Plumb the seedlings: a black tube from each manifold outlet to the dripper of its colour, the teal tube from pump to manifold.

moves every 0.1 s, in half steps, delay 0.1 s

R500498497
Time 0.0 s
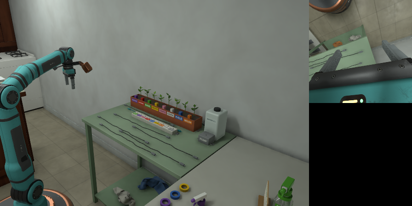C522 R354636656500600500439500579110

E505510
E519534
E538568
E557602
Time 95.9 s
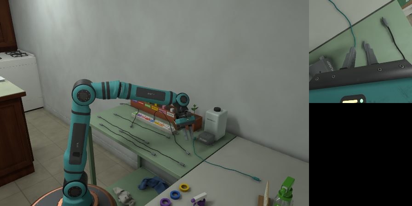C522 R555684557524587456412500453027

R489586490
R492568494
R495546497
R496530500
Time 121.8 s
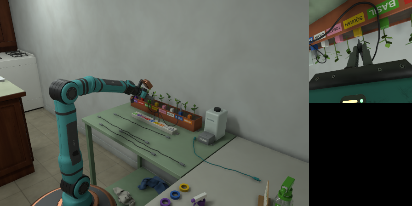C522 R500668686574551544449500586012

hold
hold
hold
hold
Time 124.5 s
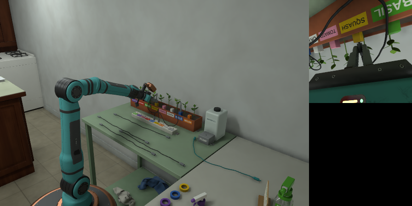C522 R507674690576547546448499586012

R499520497
R501526498
R501530498
R501530498494500506500
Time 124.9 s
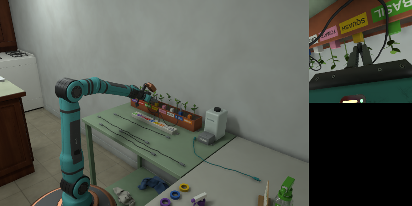C522 R507675690576547546448499586012

hold
hold
R501526498496502507500
hold
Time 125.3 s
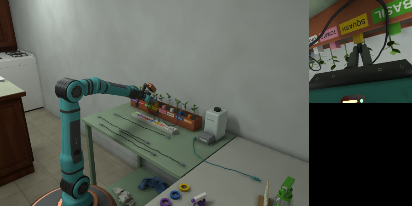C522 R507675690575547546448500586012

hold
R500510500496500502500
R498498499497500501500
R498494499
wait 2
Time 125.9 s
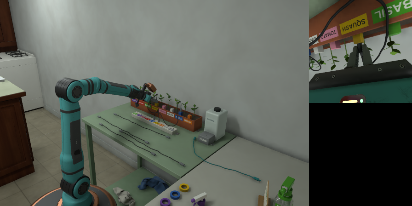C522 R507675690575548545448500586012

hold
R499494497500500500512
R498494496
R487490490
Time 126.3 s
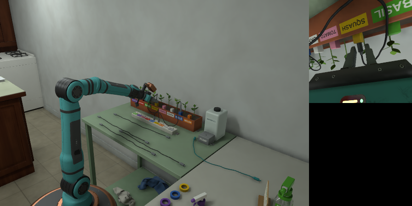C522 R507675690575548545448500586024

R474480484500502500500
R456464473497508505500
R441456467493514515500
R422472471488524528500
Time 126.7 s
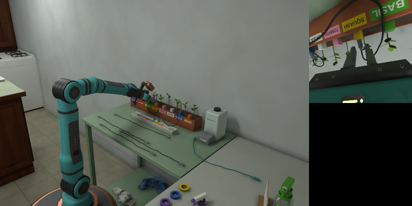C522 R502671687576550543451500587024

R407498483482532540500
R401518497480538548500
R403524502481542553500
R409524503485542554500
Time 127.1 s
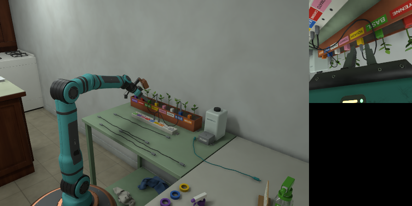C522 R486670684567570523469499595024

R416524503488542555500
R418524503492542556500
R421524502496544556500
R421524503499544556500
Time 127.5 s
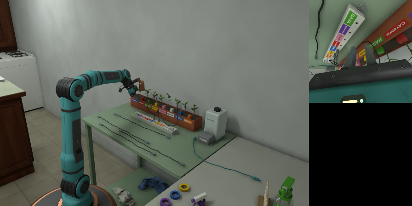C522 R471675685543590503495499600024

R422524503503544556500
R422524504509544556500
R422524504513544555503
R419526503517544554500
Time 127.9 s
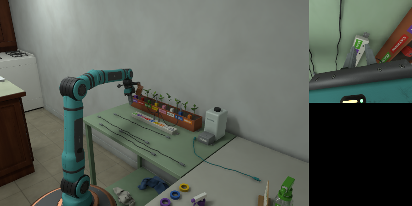C522 R456680686510599498522499597025

R418526503518542553500
R415528504522542552500
R414528506524542548500
R414526507526538543500
